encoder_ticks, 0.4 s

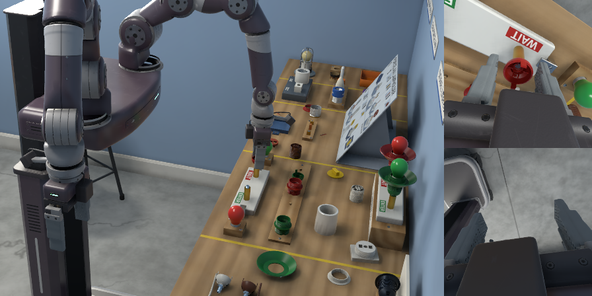R joints 69 16 26 104 0 35 -69, 189 -523 1067, 0 0 -100, 0 -100 0, 94. L joints 4 48 26 94 1 12 -167, 430 211 879, 0 0 -100, -30 95 0, 52. Torso joints 823. Base. Camera 690 -1415 1792, -20 86 -47, 97 25 5
2833,2231,2340,3228,2047,2442,1263,94,2089,2599,2345,3114,2054,2184,152,52,823,0,0,2048

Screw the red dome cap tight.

2833,2231,2340,3228,2047,2442,1264,94,2090,2597,2344,3116,2063,2185,504,52,823,0,0,2048
